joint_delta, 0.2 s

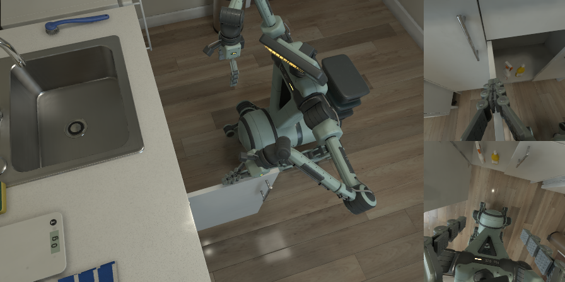R joints 155 10 -112 75 -27 103 -121, 407 20 949, 0 0 -100, 0 -100 0, 116. L joints 130 88 -96 126 -95 80 -137, 511 364 790, 70 -3 -71, 4 -100 8, 0. Torso joints 30. Camera 687 717 1839, -14 -44 -89, -96 29 1

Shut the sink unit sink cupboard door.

R500499500499500501500500 L489562507477527493386500
